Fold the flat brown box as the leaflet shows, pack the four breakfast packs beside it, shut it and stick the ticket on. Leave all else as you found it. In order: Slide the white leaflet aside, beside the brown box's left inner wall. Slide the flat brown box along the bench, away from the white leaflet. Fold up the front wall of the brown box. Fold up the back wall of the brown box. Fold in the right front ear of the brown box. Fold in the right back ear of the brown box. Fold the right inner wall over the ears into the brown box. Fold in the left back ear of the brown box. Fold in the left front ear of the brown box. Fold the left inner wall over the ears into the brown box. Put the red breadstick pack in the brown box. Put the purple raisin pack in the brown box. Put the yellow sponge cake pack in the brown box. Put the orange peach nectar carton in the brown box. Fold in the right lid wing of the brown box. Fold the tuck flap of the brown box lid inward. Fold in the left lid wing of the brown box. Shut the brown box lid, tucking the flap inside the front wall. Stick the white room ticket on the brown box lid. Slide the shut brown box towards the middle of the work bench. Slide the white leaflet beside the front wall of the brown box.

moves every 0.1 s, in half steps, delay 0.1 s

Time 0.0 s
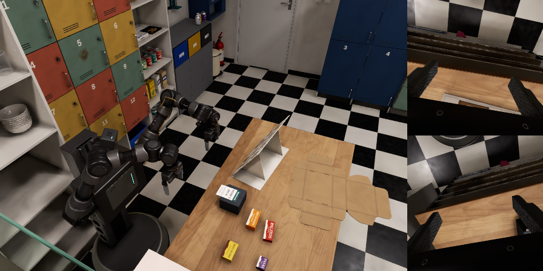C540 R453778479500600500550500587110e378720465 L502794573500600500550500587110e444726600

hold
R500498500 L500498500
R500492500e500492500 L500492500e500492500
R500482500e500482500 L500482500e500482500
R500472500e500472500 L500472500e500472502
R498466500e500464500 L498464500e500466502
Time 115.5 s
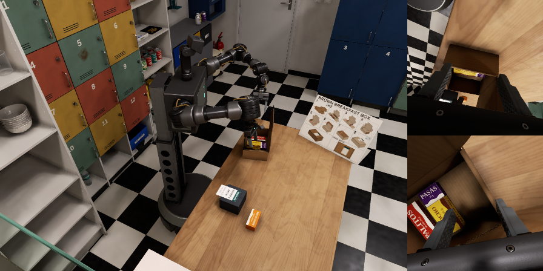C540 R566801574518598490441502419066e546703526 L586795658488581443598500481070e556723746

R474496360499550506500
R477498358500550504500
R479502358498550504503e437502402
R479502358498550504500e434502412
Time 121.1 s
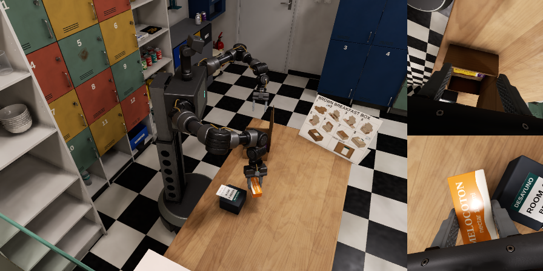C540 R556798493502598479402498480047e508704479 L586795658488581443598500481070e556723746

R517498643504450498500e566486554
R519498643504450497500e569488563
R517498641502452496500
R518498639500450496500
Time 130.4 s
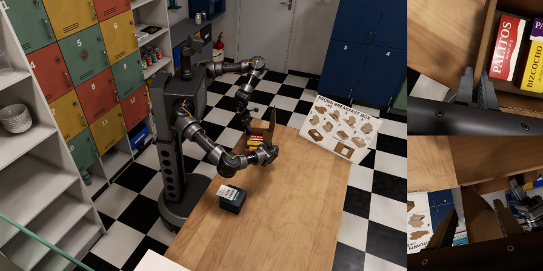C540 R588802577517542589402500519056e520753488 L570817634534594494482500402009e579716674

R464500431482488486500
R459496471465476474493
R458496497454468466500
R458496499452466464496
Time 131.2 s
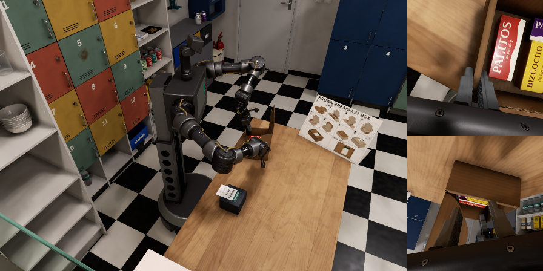C540 R572801562513573567409535480042e514733479 L570817634534594494482501402009e579716674

R469502510453458470500
R472504517455456474500e548450540 L500506500500502500515
R475506523454454478500e560448553
R479510528454452480497e570452571 L500500500500500500521
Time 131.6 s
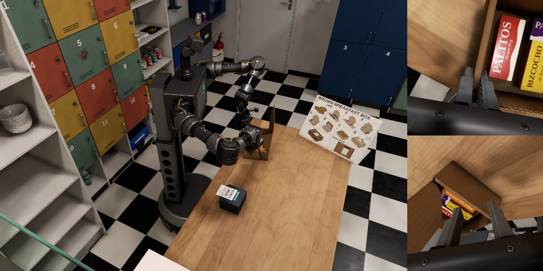C540 R565801564515590541432540439039e524721487 L570817634534594494481501402013e579716674

R480510530454450482500 L502474500
R480510532454448482500 L502448498496498502504
R480510532454448482500 L513440495477488509500
R482516532454452482494 L527440491457474519504
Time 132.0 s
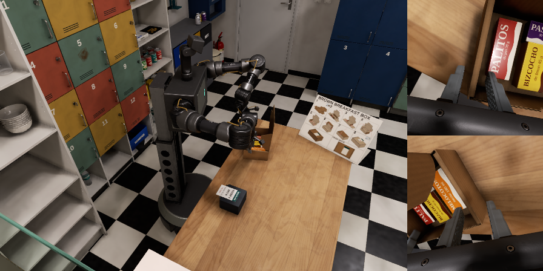C540 R561803569517597520460525412036e535715500 L570813633534594494482500402034e578712675

R490542533458474479500e569492633 L541444497447466526500
R497566528467492474492e563510648 L544444503444464530504
R498570516482500482500e542526606 L535446510446466534500
R500552504493502491478 L522446515447468536505
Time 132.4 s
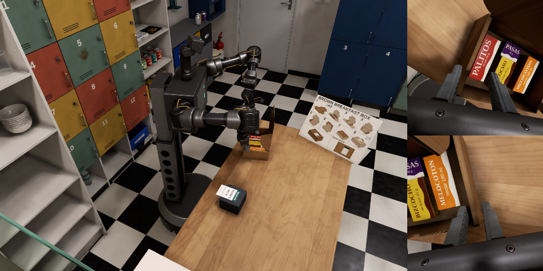C540 R559811576530595497482502402022e548713528 L577801633523592469505467406042e575712708

R498530496 L506450515449468538500
R498514496 L500450514451470540504
L508452515452472545500e440532596
R498512498500500502500 L521452513454474547504
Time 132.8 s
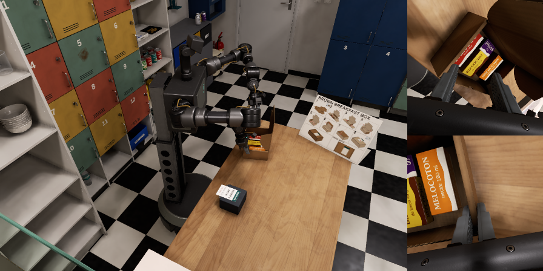C540 R559816576534594494481500402009e551716534 L579789636509578438541440431051e560721741

L531452510458478551500
L536448506457480553504
L537450506459482554500
L537452506461484556504
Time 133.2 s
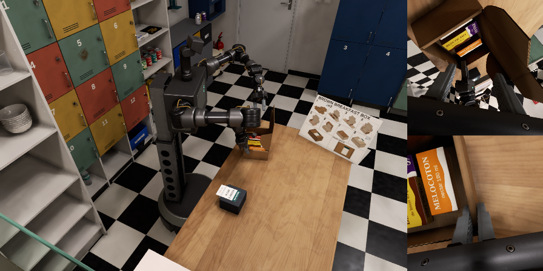C540 R559816576534594493481500402009e551716534 L585779639497556417572443459059e553727750

L540450503461488558500
L545452497461492560504
L546454489463496560500
L545458481465498560503
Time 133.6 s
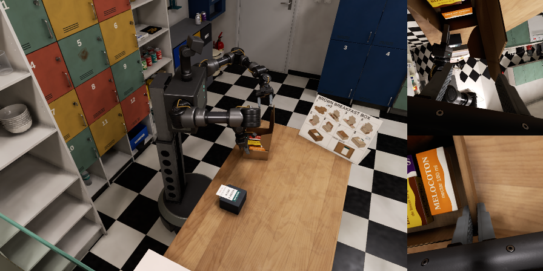C540 R559816576534594493482500402009e551716534 L592770640488531406591464477067e553733750

L541464479469500555500e522552464
L534472482474502545500
L520482488485502526500
L507496493
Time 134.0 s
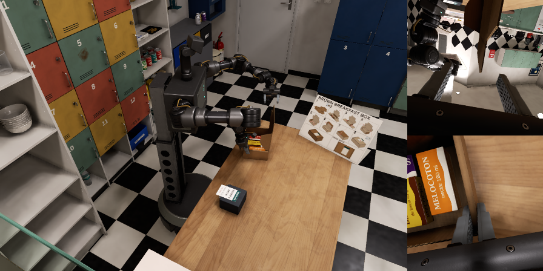C540 R559816576534594493482500402009e551716534 L601762637481502402598498481070e557745743

L502498496
hold
hold
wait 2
L502500496
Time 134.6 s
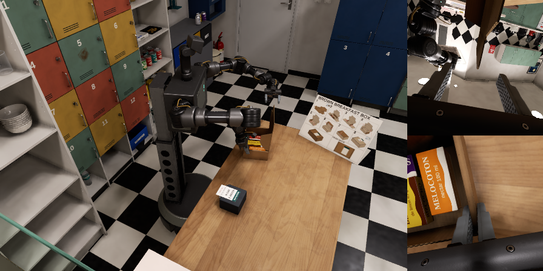C540 R559816576534594493482500402009e551716534 L602761636481500402598500481070e557745743

hold
hold
hold
L496502465500500500479
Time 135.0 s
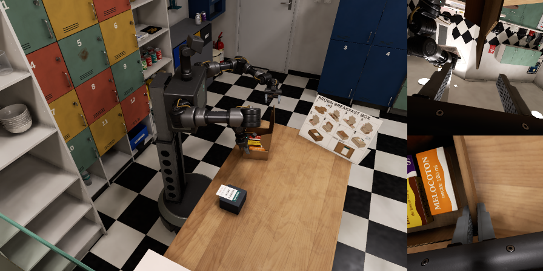C540 R559816576534594493482500402009e551716534 L602761636481500402598500481070e557745742

L490502434500500502464
L487502424
L489500436500500502460
L494500465500500500460
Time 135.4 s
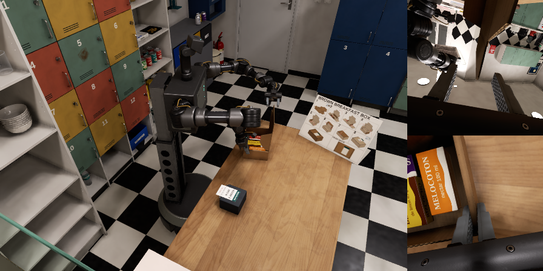C540 R559816576534594494482500402009e551716534 L600762624481500402598500481047e561747737

L497500490500500498460
hold
hold
hold
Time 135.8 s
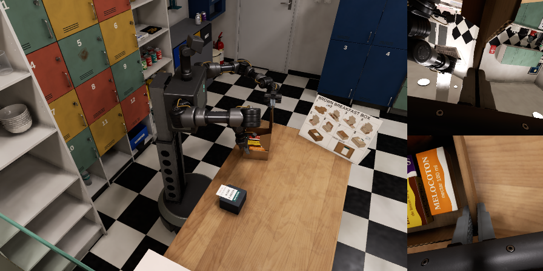C540 R559816576534594493482500402009e551716534 L599761622481500402598500481002e562748735

L500502498500500496500
L492502501495500475500
L484504502490500448500
L475508503485500422500e494482515
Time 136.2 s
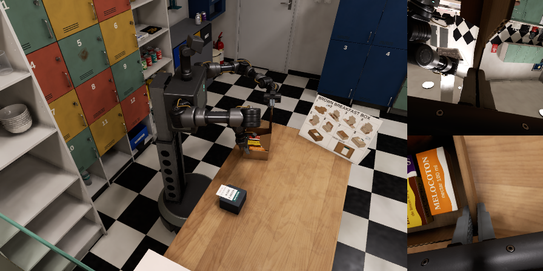C540 R559816576534594493482500402009e551716534 L597762622481500402597482481002e561747736

L473514505481500407500e494482515
L473520505480500399500e492484517
L475524505478498397500e492492513
L477528503478500397500
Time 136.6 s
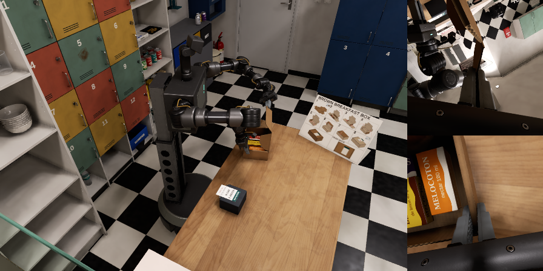C540 R559816576534594493481500402009e551716534 L592764623481501402570430486002e560745739

L484530502478500397500
L490532501480500401500
L494534501480500401500
L500536502478500399500e507502489
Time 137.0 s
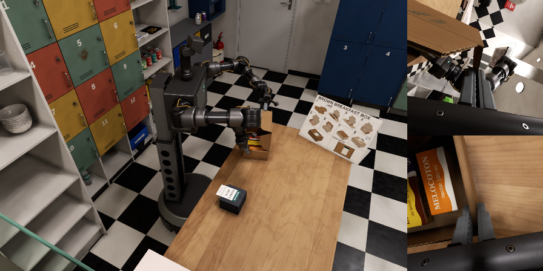C540 R559816576534594494481500402009e551716534 L588771623481501402509400498002e560745739

L506536501478500401500e510502485
R498512498 L514534498479500403500e513504479
L517530496481500409500e513506479
L512518497487500440500
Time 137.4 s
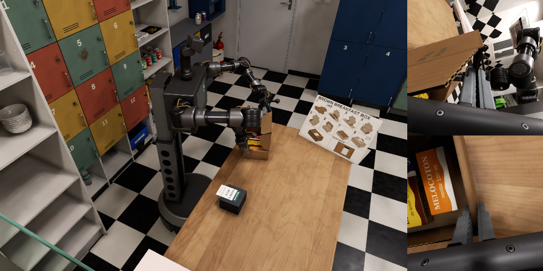C540 R559816576534594494481500402009e551716534 L589779623481501402445417510002e562745737

L504504500494500481500
L496486502505498529500
L490474503513500564500
L488466503516500584500
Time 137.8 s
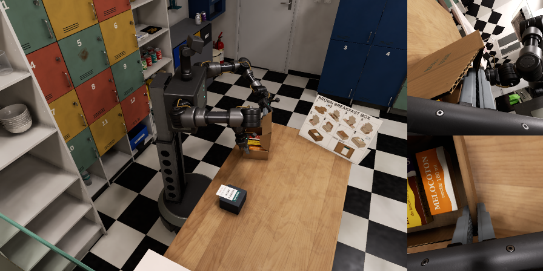C540 R559816576535594494482500402009e551716534 L589778623482501402448415508002e562745737

L492464503515500590518
L498464504515500590500e492492513
L503464504516500586528e495490509
L510472519515502576500
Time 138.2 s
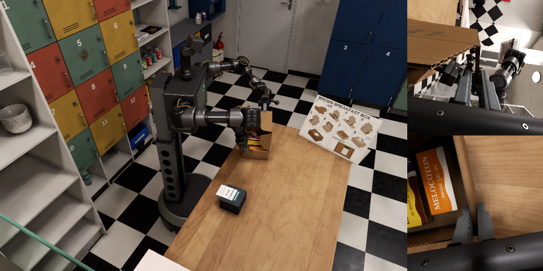C540 R559817576534594494482500402009e551716534 L588771624482501402508400498026e560744740

L515478540514500566509
L524494565523498561500
L533512578531496560505
L552532567535494561500
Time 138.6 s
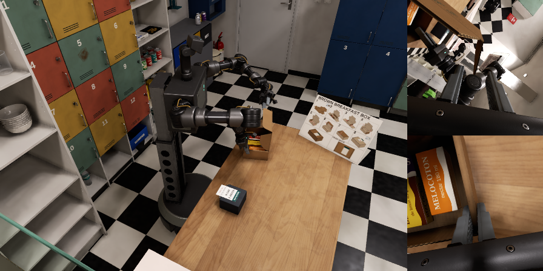C540 R559817576534594494482500402009e551716534 L592768634482505402546412487040e557742744

L569550544537490563506
L579558528537488561500
L582562524537486559505
L577568517537482559500
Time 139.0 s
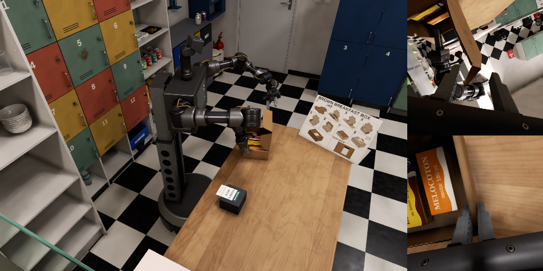C540 R559817576534594494482500402009e551716534 L607780644483524404583451473051e560739741

L570572508537478559505
L552582488536476557500
L532586470534476552500
L510572453524484533500
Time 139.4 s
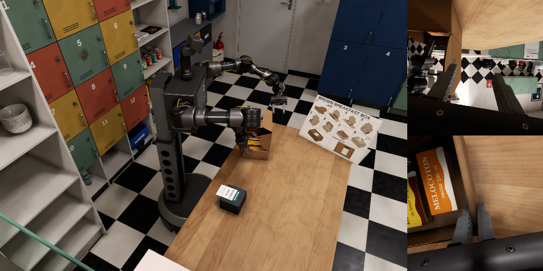C540 R559817576534594494482500402009e551716534 L618796643485540409598494481056e567742729

L496542447510492513500
L483524458502492502500e496514500
L479512475500488498500
L485504492
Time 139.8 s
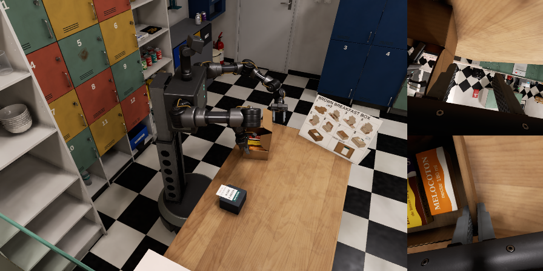C540 R559817576534594494482500402009e551716534 L616802635489543410599501488056e568745727

hold
hold
hold
L481502510500480500500
